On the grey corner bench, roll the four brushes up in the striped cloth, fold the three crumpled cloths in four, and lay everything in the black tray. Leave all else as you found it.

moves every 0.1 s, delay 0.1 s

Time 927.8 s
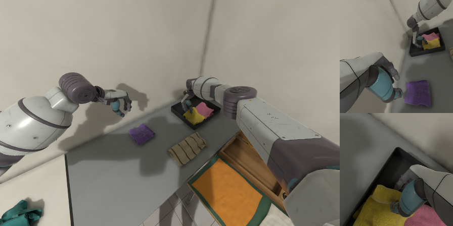C542 R540667437533584457449554566030t521533653i530583655m506583654e568571343 L436604365503600508465509407025t521464653i530419655m506419654e351594260 E490542

R497501506509499506500
R494500508511499508500
R492499511512500510500
R491498513512500510500
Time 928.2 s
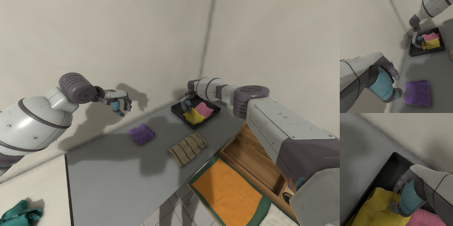C542 R538667440525592469444540572030t521533653i530583655m506583654e577570341 L436604365503600508465509407025t521464653i530419655m506419654e350594260 E490542

R492496511512500509500
R494494507511500509500
R497488503508500507500
R499484500506500505500
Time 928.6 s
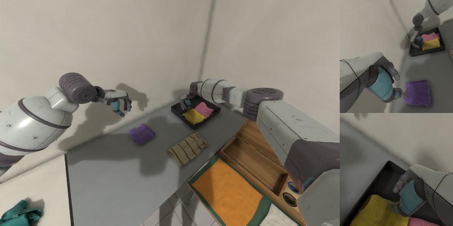C542 R534665445512598485440519577030t521533653i530583655m506583654e590570337 L436604365503600508465509407025t521464653i530419655m506419654e350594260 E490542

R498479499505500504500e521488495
R498477498504500504500e520486495
R498477498504501504500
R499478498504501504500
